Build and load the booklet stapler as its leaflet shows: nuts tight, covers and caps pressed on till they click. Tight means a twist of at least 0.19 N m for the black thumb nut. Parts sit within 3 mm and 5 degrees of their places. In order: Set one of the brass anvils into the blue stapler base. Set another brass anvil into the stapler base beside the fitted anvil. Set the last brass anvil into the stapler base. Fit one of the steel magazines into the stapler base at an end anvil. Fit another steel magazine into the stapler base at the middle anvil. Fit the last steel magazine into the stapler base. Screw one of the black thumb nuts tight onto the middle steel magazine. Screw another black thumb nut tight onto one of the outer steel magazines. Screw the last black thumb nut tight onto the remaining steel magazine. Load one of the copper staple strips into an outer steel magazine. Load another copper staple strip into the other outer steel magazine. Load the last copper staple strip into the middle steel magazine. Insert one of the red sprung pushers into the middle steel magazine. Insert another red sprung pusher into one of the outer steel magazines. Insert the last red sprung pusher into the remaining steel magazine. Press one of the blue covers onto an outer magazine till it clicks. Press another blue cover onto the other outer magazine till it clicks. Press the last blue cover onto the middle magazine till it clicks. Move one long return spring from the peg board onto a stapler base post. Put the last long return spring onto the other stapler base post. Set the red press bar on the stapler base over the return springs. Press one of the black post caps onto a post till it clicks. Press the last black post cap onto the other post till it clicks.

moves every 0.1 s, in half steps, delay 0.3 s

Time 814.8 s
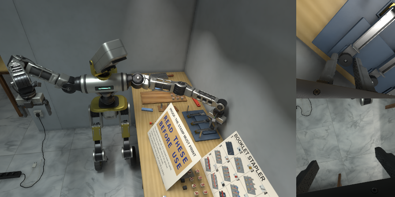C538 R361672428500600500599500515110e320627487 L626739473500600500430500571031e563679509

L500500500501518501500
L500500500500546500500
L500500500500572500500
L500500500501590501500
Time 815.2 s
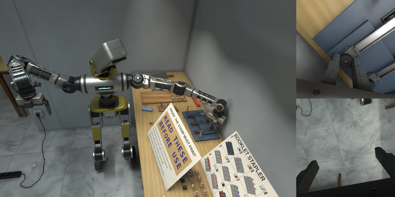C538 R361672428500600500599500515110e320627487 L626739473501600500427501568023e563679509

L500500500500598500500
L500500500500600500500
L499500501500594500500
L499500501501584499500
